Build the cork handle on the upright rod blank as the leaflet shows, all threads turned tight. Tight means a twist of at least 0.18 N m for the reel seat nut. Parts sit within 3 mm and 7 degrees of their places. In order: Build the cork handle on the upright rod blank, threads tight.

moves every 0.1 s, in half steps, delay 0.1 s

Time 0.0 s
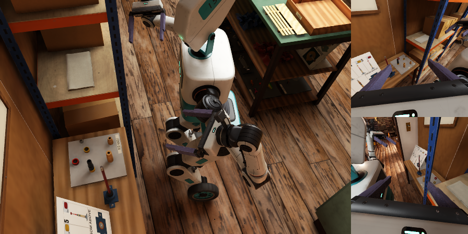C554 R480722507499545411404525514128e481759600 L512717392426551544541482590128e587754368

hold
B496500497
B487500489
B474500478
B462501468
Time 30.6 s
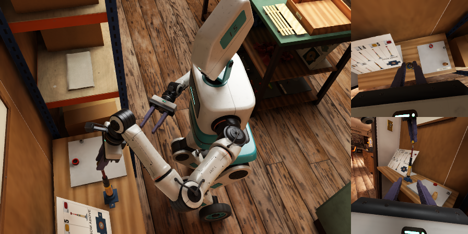C554 R483796442452510413412500548053e559805560 L445753375462592492480500598025e520725335

L500532500
L500556500
L500574500
L500582500e513526486
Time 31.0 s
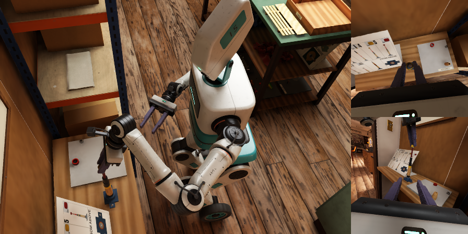C554 R483796442452510413412500548053e559805560 L445762375462592492480500598025e521728334

L500578500
L500562500
L500548500
L500544500
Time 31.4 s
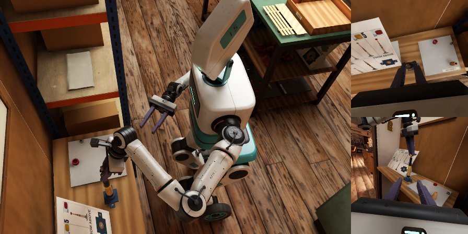C554 R483796442452510413412500548053e559805560 L445779375462592492480500598025e524735331

L500548500
L500542500
L500530500500500500526
L500516500
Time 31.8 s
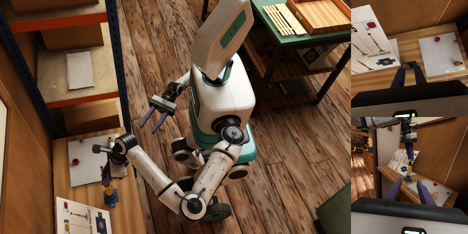C554 R483796442452510413412500548053e559805560 L445787375462592492480500598025e525738330

L500508500
hold
hold
hold
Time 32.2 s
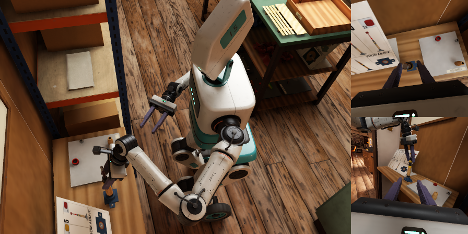C554 R483796442452510413412500548053e559805560 L445788375462592492480500598051e525739330

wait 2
L523494505
L551486511
L576480516
L594478520
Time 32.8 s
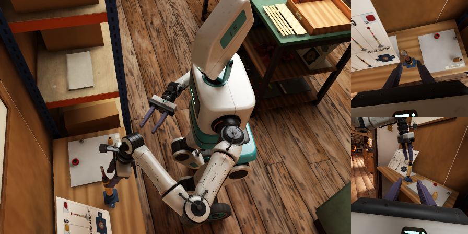C554 R483796442452510413412500548053e559805560 L452786377461592492480500598051e527739329

L598478527
L585482535500502498500
L518506541501506496500e477488513
L445530546501508496500
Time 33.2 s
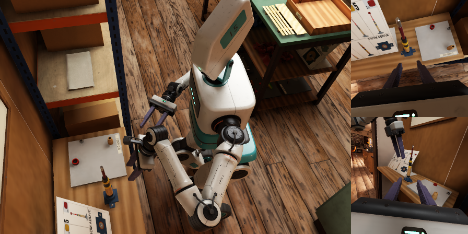C554 R483796442452510413412500548053e559804560 L470782383461592493481500598051e535737325

L410540548501508496500
L406540547501508496500
L404538545500508498500
L403538543500508500500
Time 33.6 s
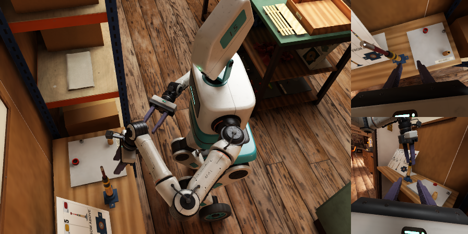C554 R483796442452510413412500548053e559804560 L452790393464593495487500599051e520739333

L403538543500510500500
L405538543500510500500
L403538543500508500500
L402538544500508500500
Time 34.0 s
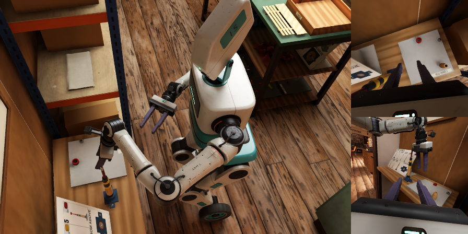C554 R483796442452510413412500548053e559804560 L428800404465594497494501600051e502743350

L402540544502508500500
L405540543502508502500
L414548537500508502500
L430554530500506502500
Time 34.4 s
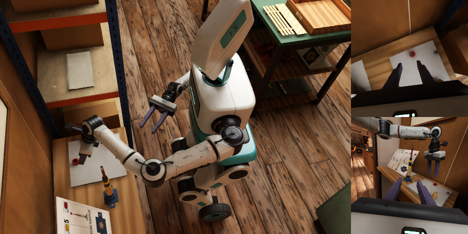C554 R483796442452510413412500548053e559804560 L410808412466594500499500600051e494746364

L455552517
L479542504
L492524498
hold
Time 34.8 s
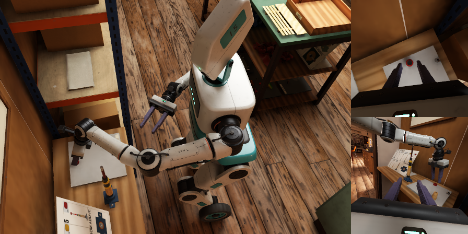C554 R483796442452510413412500548053e559804560 L402818415466594500501500600051e490751377

hold
hold
L494518501
L490536500
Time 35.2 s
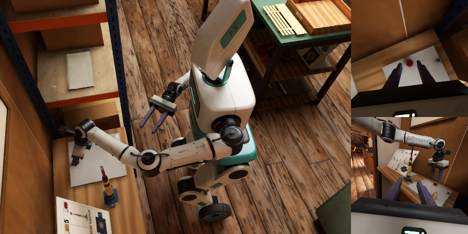C554 R483796442452510413412500548053e559804560 L402818415466594500501500600051e490751377

L489538502
L492528500500500500460
L494516501500500500460
L498508500500500500460
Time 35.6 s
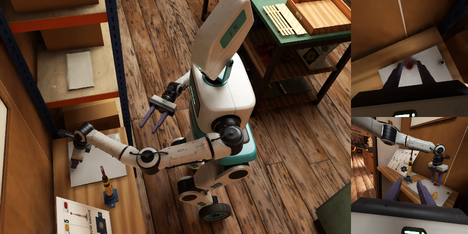C554 R483796442452510413412500548053e559804560 L400826415466594500501500600051e490755381

hold
L500500500500500500460
L500500500500500500471
hold
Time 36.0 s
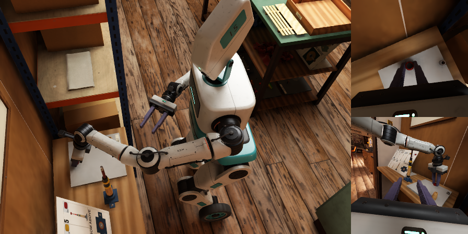C554 R483796442452510413412500548053e559804560 L400826415466594500501500600028e490755381

hold
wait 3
L500478500
L503452497
L515428487500498500500
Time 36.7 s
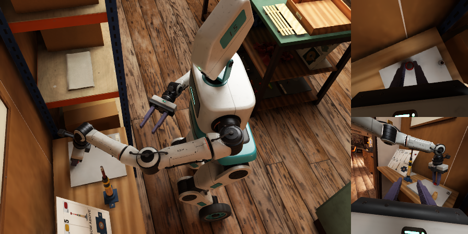C554 R483796442452510413412500548053e559804560 L400823415466594500501500600028e490754381

L528416475500496500500
L538412465500494500500
R498500498 L546414459500494498500
R488500479500498500500 L548416457500492498500
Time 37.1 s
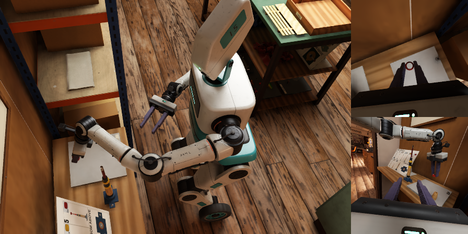C554 R483796442452510413412500548053e559804560 L406805409465594499498500600028e492746370

R474502458502494500500 L548416459500492498500
R461500434502492498500 L548416459498492498500
R452498420502490498500 L548414457498492498500
R448498411504488499500 L548414457500494498500
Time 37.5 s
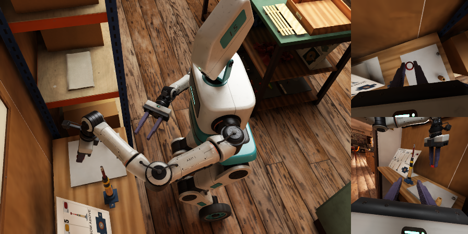C554 R475796429457511410410500543053e546813547 L418784399465594497491500600028e499736355

R446500409504488499500e396516422 L548414459500494498500e530456464
R446500409504488499500e397502427 L548414459500492498500
R446500411504488499500e403492426 L548414459500492498500
R444500410505488497500 L548416457500492498500
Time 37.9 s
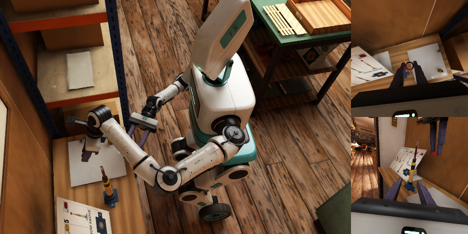C554 R464796411465513407406499535053e529815534 L427767391465594496487500599028e504729349

R446500411503488497500 L550420456500492498500
R449500413502488498500 L555444453500494498500
R452502420504490499500 L558472449498494498500
R462502439502494498500 L549494455
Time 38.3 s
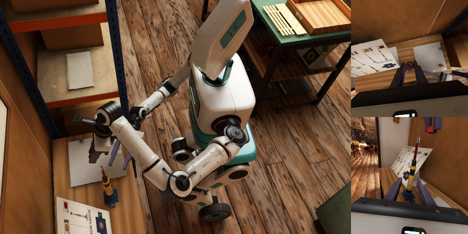C554 R453796392474516405404500526053e509809519 L439753381466594494482500598028e512723343

R473500462502496500500 L535504471
R485500483 L517504485
R495500497500500500500 L505502495
hold
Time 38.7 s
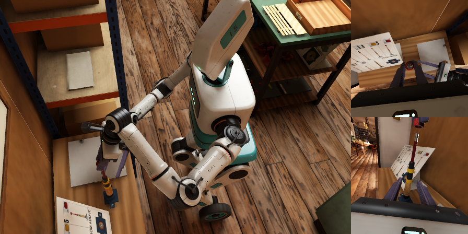C554 R448796384477518404403500523053e501803511 L445753375466594493481500598028e518724337

hold
R496504483 L500514500
R491508465 L500528500
R490508453 L498548498
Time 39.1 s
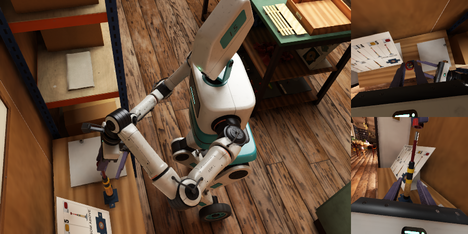C554 R447797380477517404403500523053e500803508 L445756375467594493481501598028e519726336

R488508450 L498564500
R491508457 L500576500
R494506470500500500460 L500578500
R497504487500500500460 L502566500
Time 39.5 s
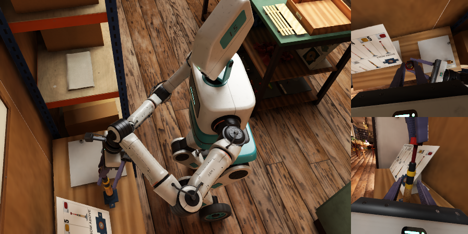C554 R445799372477517404403500523053e499800501 L445770375467594493481501598028e520731334

R498500498500500500460 L502548502502500500500
R498500502500500500462 L500534500
L500528500
R500500500 L500522500
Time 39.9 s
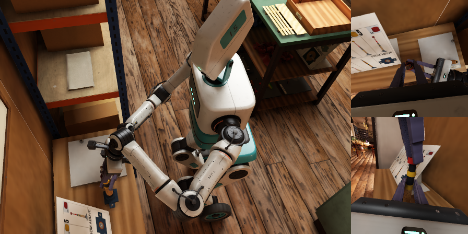C554 R445799371477517404403500523026e498799499 L445780375467594494480500598028e522736332

L500516500500500500515
L500510500
L500506500
hold
